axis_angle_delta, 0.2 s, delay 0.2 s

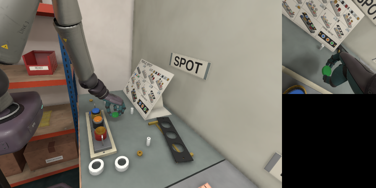R 460 103 69, 3 0 -100, 100 0 3, 30, tips 15 23 124, 23 68 125, 6 68 125, -10 41 59, -21 40 53. Base. Camera 320 -479 472, 40 81 -43, 91 -40 7

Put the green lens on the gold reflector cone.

position: -6.3 -7.8 3.2; rotation: -0.45 0.88 -0.16 0.3; gripper: 1.5; thumb: 0.0 1.3 -0.2; index: 0.0 -0.5 -0.1; middle: 0.0 -0.7 -0.2; ring: 0.0 0.2 -0.3; little: 0.0 0.1 -0.2
base: 0.0 0.0 0.0
